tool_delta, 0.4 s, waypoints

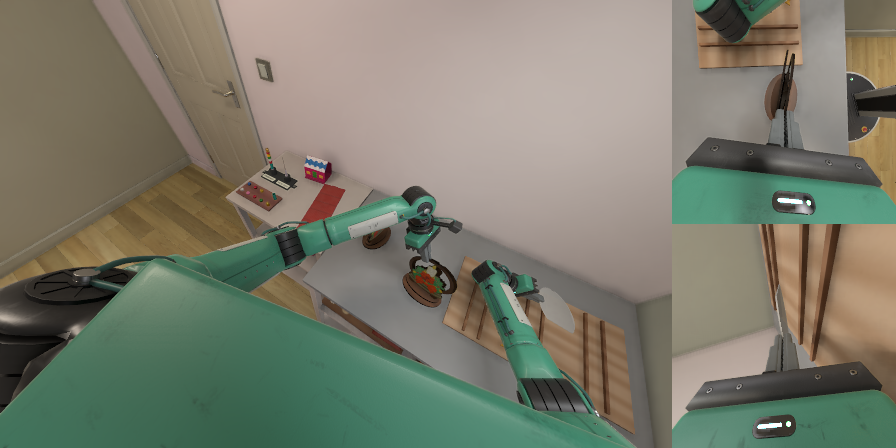R 685 762 254, 90 35 -27, -33 94 10, 1. L 283 628 338, 32 90 -30, -71 2 -70, 2. Base. Camera 829, 0 80 60, 100 0 0

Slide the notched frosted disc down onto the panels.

R500500500500500500499 L500500500500501499498 B500500500
